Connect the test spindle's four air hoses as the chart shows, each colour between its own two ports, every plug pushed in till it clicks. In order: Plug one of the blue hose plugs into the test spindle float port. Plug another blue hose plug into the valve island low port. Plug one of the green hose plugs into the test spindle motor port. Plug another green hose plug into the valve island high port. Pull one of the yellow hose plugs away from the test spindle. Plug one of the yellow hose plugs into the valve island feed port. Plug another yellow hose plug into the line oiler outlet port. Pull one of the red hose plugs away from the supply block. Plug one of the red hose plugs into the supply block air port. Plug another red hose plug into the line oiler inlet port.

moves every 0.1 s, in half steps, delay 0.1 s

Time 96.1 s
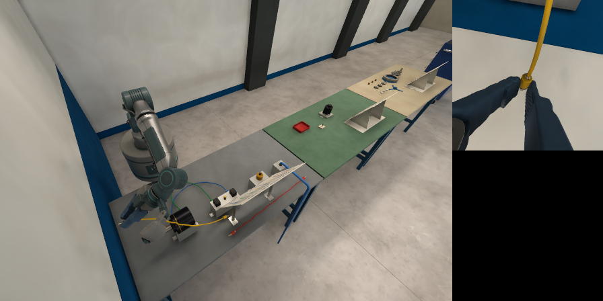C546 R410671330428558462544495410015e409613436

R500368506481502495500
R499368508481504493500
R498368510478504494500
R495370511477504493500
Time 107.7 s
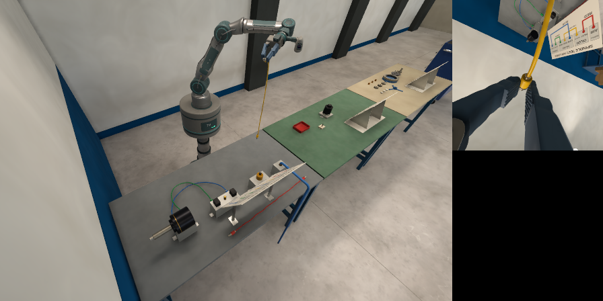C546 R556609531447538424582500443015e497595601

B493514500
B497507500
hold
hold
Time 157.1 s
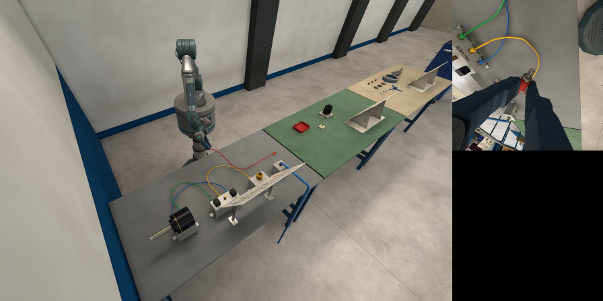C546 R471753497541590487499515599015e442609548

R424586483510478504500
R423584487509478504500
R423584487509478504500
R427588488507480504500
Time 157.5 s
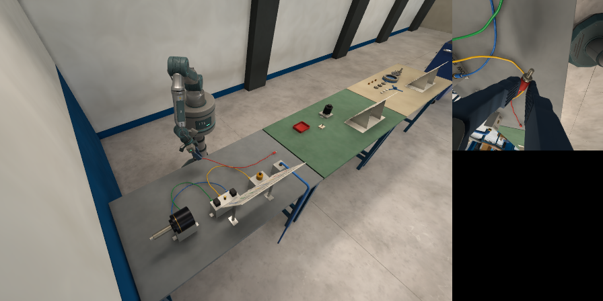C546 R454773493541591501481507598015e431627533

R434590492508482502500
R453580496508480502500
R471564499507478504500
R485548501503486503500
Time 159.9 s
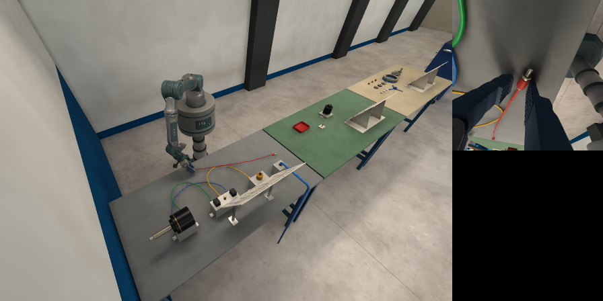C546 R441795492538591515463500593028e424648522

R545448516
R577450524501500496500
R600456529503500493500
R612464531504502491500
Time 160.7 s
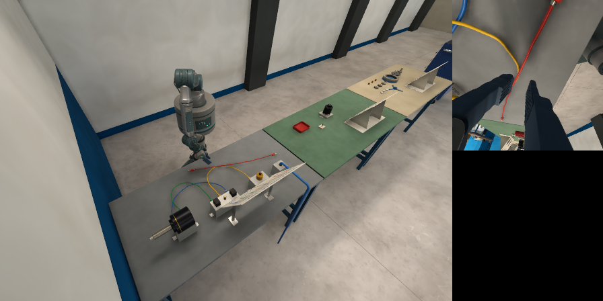C546 R478780502545588517465500594028e448634528

R617482535504502489500
R617484534502502488500
R618484534502502488500
R617486534504502489500
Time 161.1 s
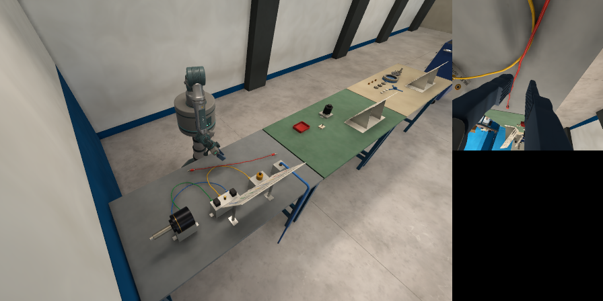C546 R503777509551584518467500594028e463633531

R618486534504502489500
R618488533502502488500
R617490534502502488500
R617490534504502489500
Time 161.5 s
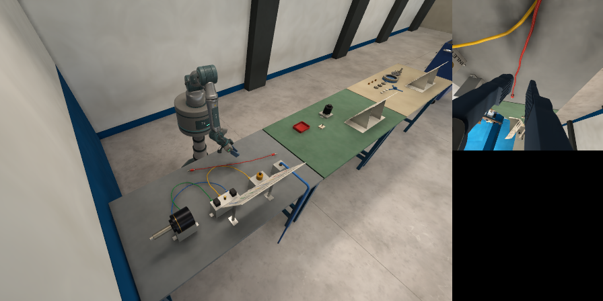C546 R529774516557580519468500595028e478634536

R618492532504504489500
R616494532502504488500
R616494533502502488500
R616496533504502489500
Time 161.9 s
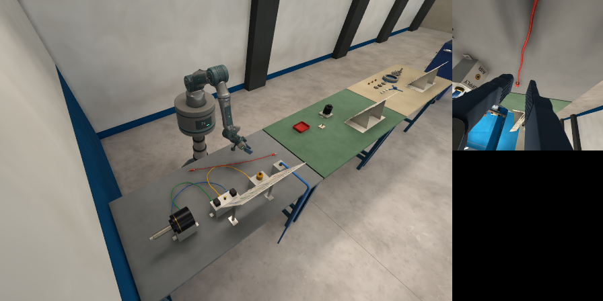C546 R554773523563575520470500596028e493638542

R616500531504502489500
R616506531502502488500
R614510532502502488500
R600516528502504488500
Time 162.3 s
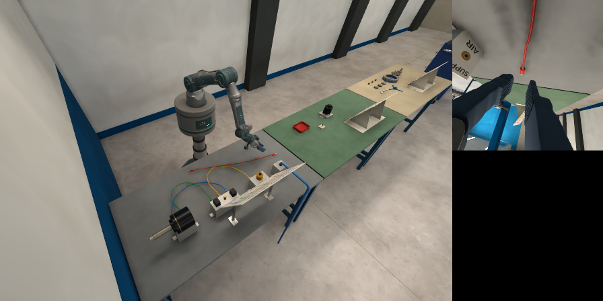C546 R579775530568570521471500596028e506645549

R583520523502504488500
R562522516503502488500
R543522511503502488500
R519514505
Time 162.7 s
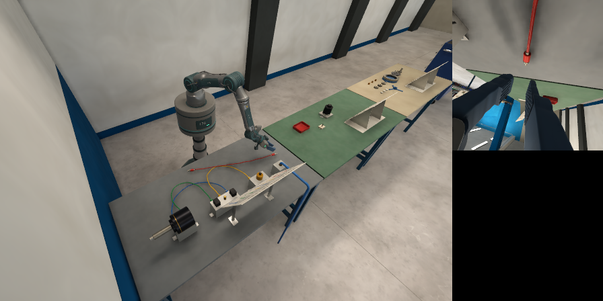C546 R596780534573565521473499596028e514655551

R504504501
hold
hold
hold
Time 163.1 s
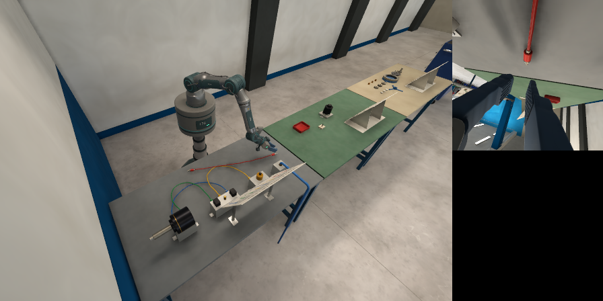C546 R598781535575563521474500596028e514657551

hold
hold
R494496498
hold
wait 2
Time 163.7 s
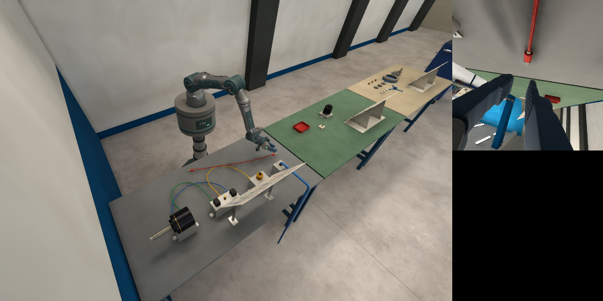C546 R598781534575563521474500596028e514656551

R498516499
R497536497
R497550495
R497550495
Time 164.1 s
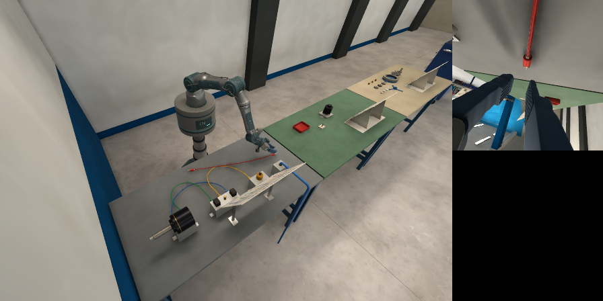C546 R598787534575563521474500596028e515663549

R496540499498502499500
R496526499
R498518501
R498512499
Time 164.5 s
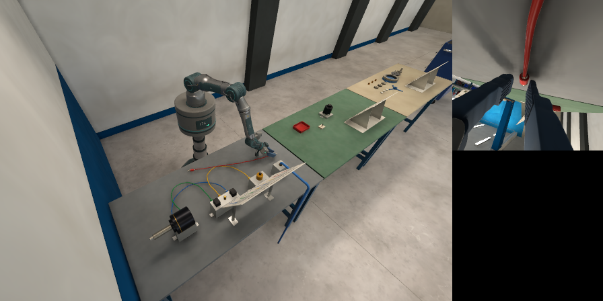C546 R598795533575563520474500597028e516670549

R498506501
hold
hold
R498500501500500500472
hold
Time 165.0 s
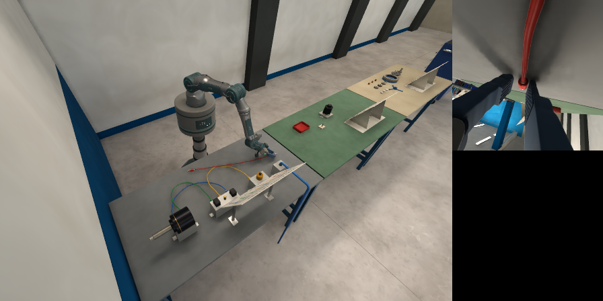C546 R598796533575563520474500597028e516670548

hold
hold
hold
hold
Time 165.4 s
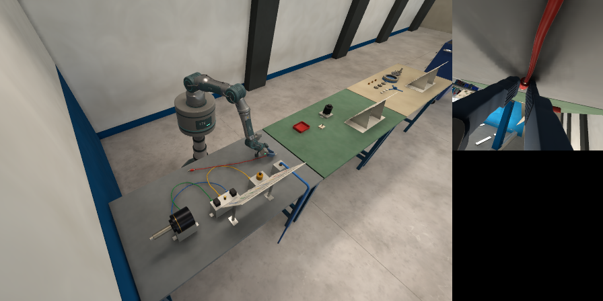C546 R598796533575563520474500597016e516670548

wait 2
R496484501
R494466498500502500500
R492452493500512500500
R487450488500526500500
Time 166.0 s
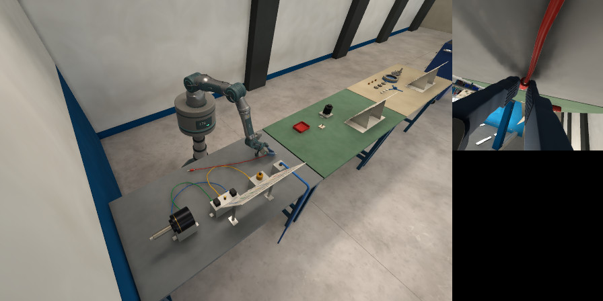C546 R597792532576563518476500597016e515664549

R483452484500538500500
R478458478500546500500
R471466471500548500500
R466472466500550498500
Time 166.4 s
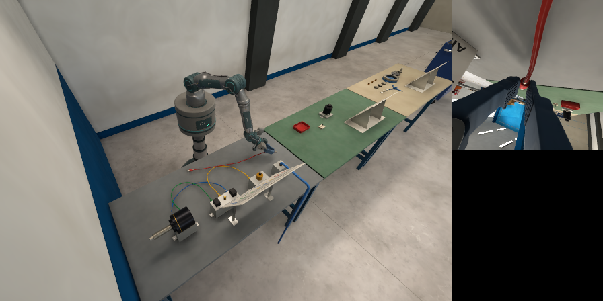C546 R594783528577563495506500600016e515653554

R462480463500550500500
R462488463500550500500
R466496458500550500500
R471506456498550501500
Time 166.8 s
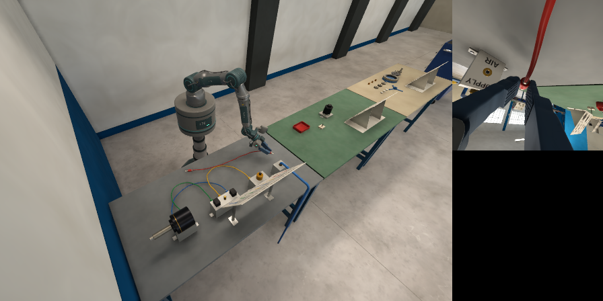C546 R586780520570563468542500591016e516648559

R481516456498550501500
R490524459499550498500
R498528466499544498500
R503526475499534501500
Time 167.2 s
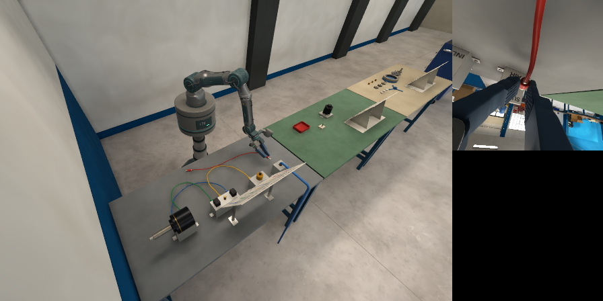C546 R583784510554563444572500569016e522654563

R503514487500518500500
hold
R497498500498502499500
hold
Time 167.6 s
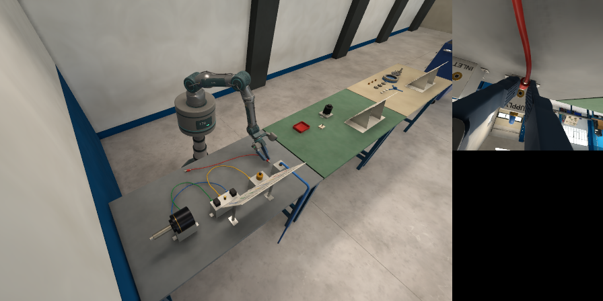C546 R584787507547563438580500560016e524657565

hold
hold
hold
hold
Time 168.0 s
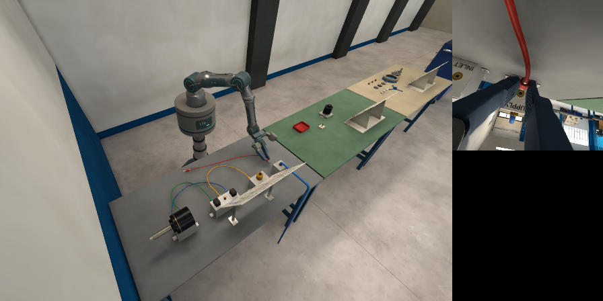C546 R584788507546563437580501560016e524658565

hold
hold
hold
R511492488
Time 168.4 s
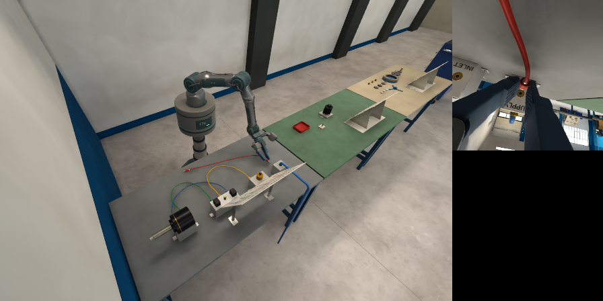C546 R584788507546563438580501560016e524658565

R522486477501498498500
R526488472
R522490474
R517492477500500500500
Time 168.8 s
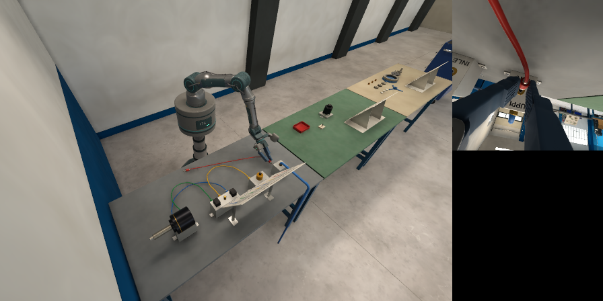C546 R589786502547563438579500561016e524659563

R511494481
R508496486
R506496489
R506496489
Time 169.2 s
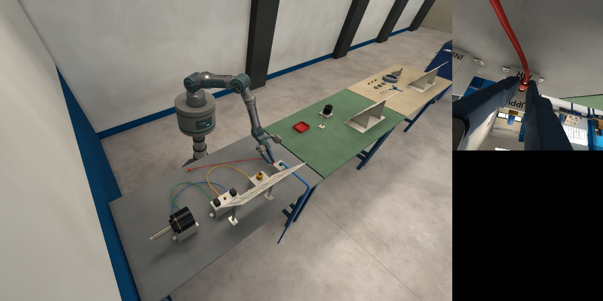C546 R592786499547563438580500561016e523660562

R506496489
hold
hold
hold
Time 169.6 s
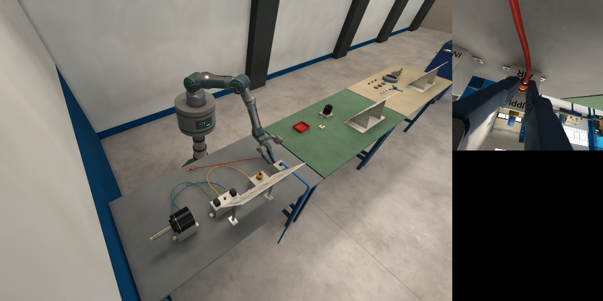C546 R592786497547563438580500560016e523661562

R507494490
R512494484
R513494482
R512492484
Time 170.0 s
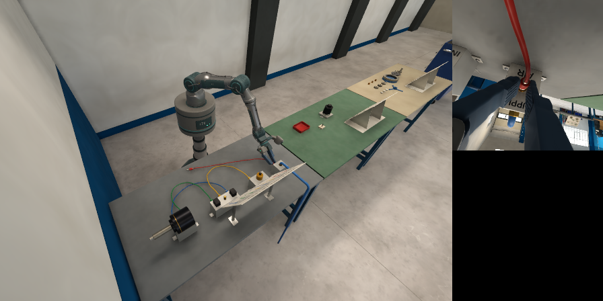C546 R593786496546564439580500560016e523662561

R514492481
R516492479
R510492483
R510490483
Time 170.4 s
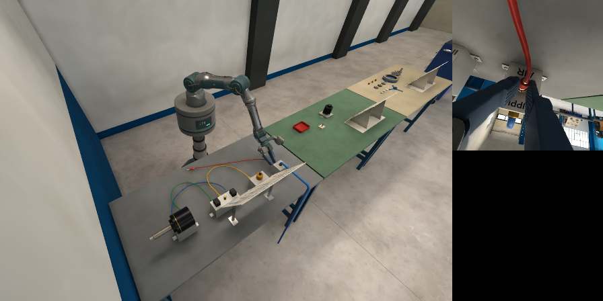C546 R594786495546565439580500560015e523663561

hold
hold
R506492489
R502492497
R498494503
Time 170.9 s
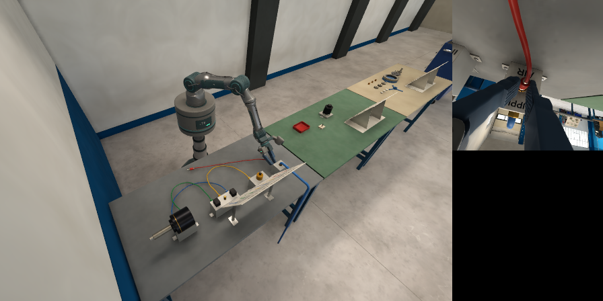C546 R594786495546564439580500561015e523662561

R492494507
R492494507
hold
hold
